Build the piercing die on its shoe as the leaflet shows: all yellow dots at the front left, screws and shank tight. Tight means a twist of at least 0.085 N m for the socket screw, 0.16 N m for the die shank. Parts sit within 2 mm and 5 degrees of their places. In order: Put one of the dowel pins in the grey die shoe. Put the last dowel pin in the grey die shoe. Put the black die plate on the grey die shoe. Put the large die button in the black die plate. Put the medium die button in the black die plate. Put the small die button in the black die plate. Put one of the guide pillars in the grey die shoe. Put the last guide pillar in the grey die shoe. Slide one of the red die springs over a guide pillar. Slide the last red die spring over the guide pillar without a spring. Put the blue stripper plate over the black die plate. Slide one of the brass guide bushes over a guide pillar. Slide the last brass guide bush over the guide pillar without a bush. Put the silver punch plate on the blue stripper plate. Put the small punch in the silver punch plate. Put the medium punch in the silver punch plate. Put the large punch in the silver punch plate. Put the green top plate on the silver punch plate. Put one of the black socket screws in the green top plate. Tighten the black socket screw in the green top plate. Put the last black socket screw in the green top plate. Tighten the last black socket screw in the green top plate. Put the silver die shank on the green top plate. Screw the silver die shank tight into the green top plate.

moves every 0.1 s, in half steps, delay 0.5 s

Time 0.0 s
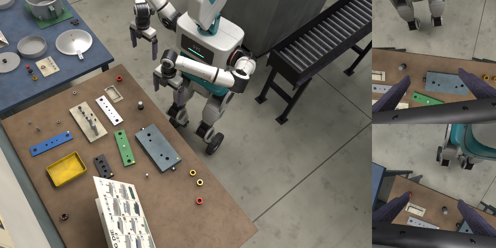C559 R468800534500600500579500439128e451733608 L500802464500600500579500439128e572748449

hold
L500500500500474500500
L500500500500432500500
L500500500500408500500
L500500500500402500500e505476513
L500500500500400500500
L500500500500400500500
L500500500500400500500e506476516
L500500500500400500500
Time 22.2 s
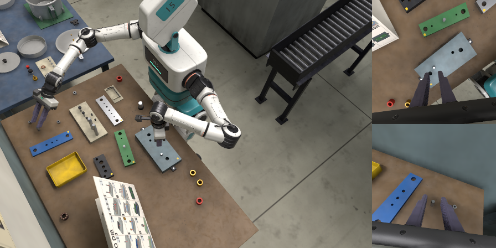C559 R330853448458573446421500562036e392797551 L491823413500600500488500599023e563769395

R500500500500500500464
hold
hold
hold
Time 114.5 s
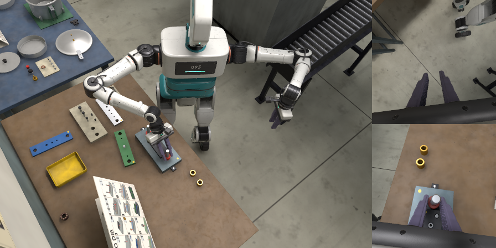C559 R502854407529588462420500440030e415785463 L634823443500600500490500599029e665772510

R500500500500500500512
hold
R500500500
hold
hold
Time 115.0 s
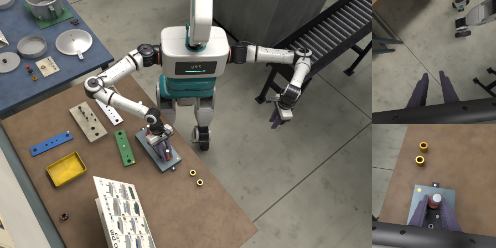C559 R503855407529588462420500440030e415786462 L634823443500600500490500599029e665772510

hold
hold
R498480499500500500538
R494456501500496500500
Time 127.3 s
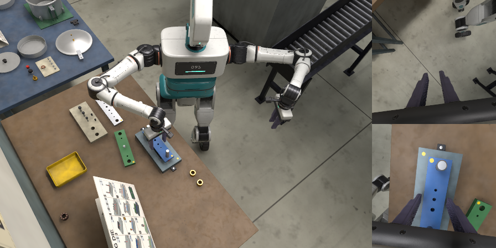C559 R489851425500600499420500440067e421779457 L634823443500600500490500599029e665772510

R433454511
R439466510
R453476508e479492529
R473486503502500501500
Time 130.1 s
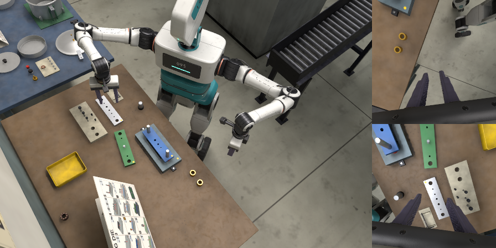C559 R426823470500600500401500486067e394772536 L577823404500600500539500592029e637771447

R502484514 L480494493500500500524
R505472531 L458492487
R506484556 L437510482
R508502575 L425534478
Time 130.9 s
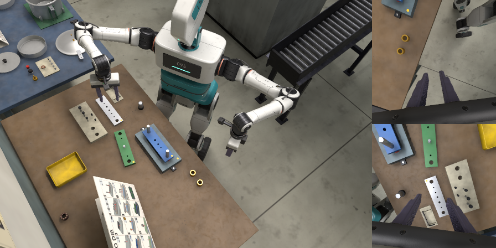C559 R427820474500600500401500486067e393772540 L572823402500600500538500592031e631769442

L426558476
L431560480
L446560483
L460556486
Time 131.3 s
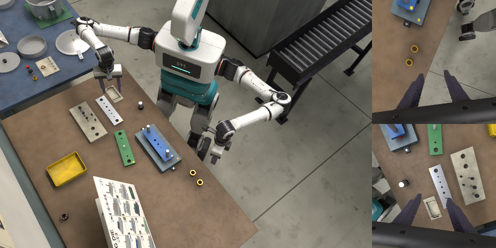C559 R428823487500600499401500486067e393776551 L555833397501600501539499592053e618768433

L476546493
L486534495
L494518498
L498506499
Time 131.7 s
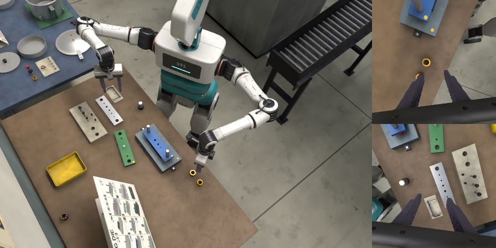C559 R428823487500600500401500486067e393776550 L539846393501600501539499592053e604771426

hold
hold
L501520498
L501540498
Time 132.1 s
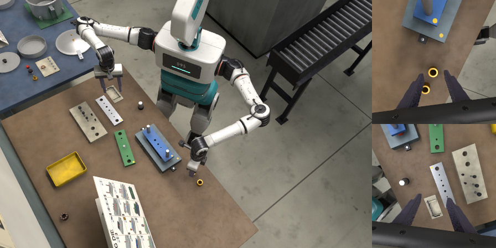C559 R428823487500600500401500486067e393776550 L535855391500600500539500592053e601774424

L500544500
L500534500
L498518499
hold
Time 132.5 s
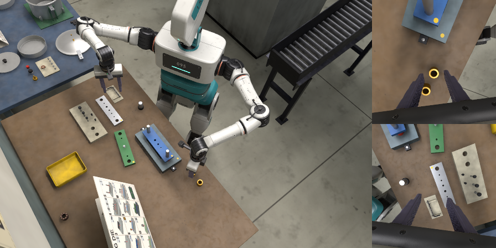C559 R428823487500600500401500486067e393776550 L535857391500600500539500592053e600775424

hold
L500500500500500500464
hold
hold
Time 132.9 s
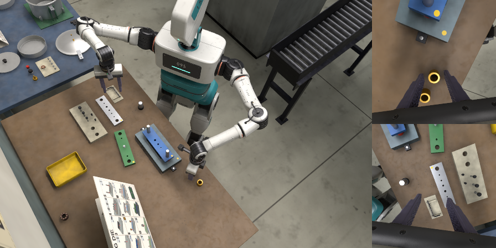C559 R428823487500600500401500486067e393776550 L535864391500600500539500592053e600778424

hold
hold
hold
L500498500
L500488500
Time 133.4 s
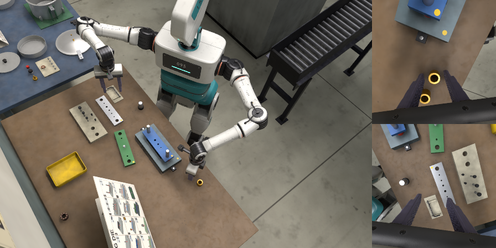C559 R428823487500600500401500486067e393776550 L535864390500600500539500592031e600778424

L500474500
L500464500
L500464500e500478503
L500476500
hold
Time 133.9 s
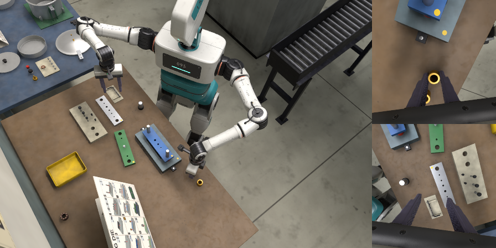C559 R428823487500600500401500486067e393776550 L535864390500600500539500592029e600778424

hold
hold
L493476507
L481450516
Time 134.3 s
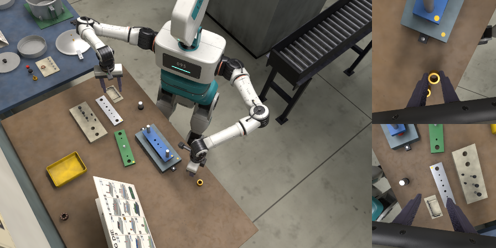C559 R428823487500600500401500486067e393776550 L535857390500600500539500592029e600775424

L466428530
L455420542
L444422551
L435434559
L427452568e444464502
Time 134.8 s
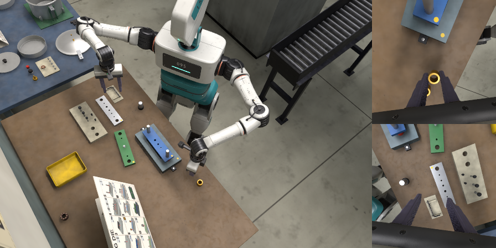C559 R428823487500600500401500486067e393776550 L533853391500600500539500592029e600772424

L422466572
L420476573500502500500
L420480573
L419482572
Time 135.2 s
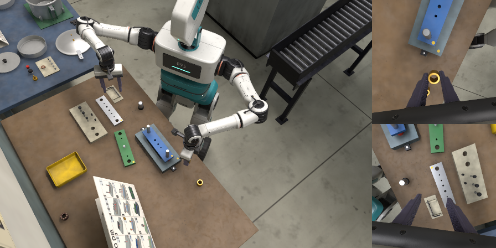C559 R428823487500600500401500486067e393776550 L523837401500600500539500592029e593764425

L418482574502500501500
L418480574e420480522
L420484573e421480527
L430498563
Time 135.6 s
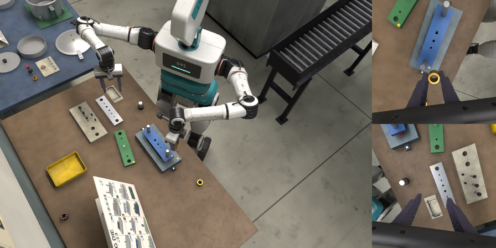C559 R428823487500600500401500486067e393775550 L506830416501600499540500592029e578759426

L444514551
L462524532
L479528519
L491518509
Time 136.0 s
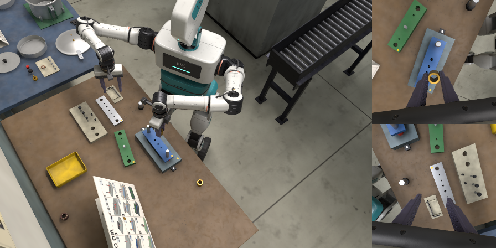C559 R428823487500600500401500486067e393775550 L488826432501600500540500592029e560755430

L499506502
hold
L500500500
hold
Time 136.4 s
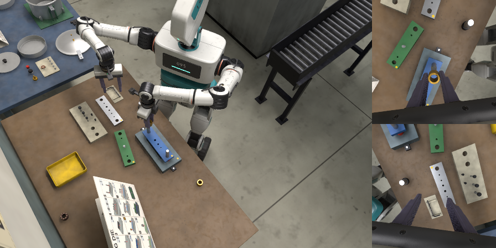C559 R428823487500600500401500486067e393775550 L477829442501600500540500592029e551757433

L501508498
L502514497
L501516498
L500514500
L500518500
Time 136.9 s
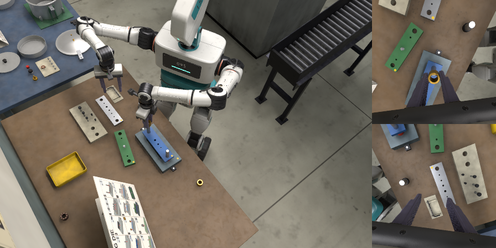C559 R428823487500600500401500486067e393775550 L476831443500600500540500592029e550757433

L500522500
L500532500
L500540500
L500542500
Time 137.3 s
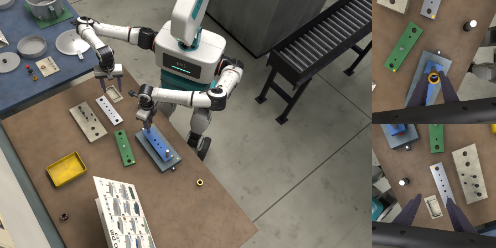C559 R428823487500600500401500486067e393775550 L476833442500600500540500592029e550758432

L500540500
L500532500
L500524500
L500512500
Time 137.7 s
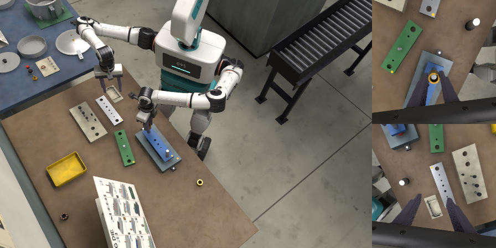C559 R428823487500600500401500486067e393775550 L476839442500600500540500592029e550761431

hold
hold
hold
L500500500500500500515
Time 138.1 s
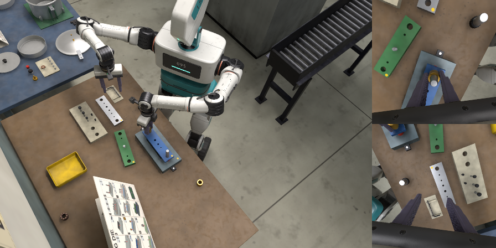C559 R428823487500600500401500486067e393775550 L476848442500600500540500592029e549766430

L500500500500500500511
hold
hold
hold
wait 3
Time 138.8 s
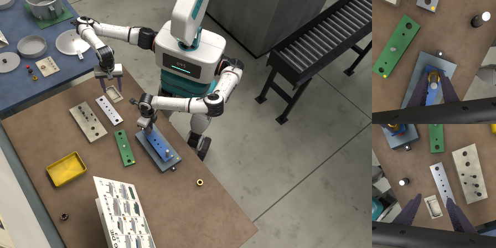C559 R428823487500600500401500486067e393775550 L476849442500600500540500592029e549766430

L500480500500500500513
L501458498
L506430495
L513412489
L528412471e538456502
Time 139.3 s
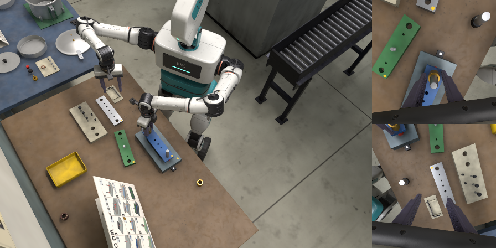C559 R428823487500600500401500486067e393775550 L476849442500600500540500592040e549766430

L544428455
L562456441
L571482432
L574504428
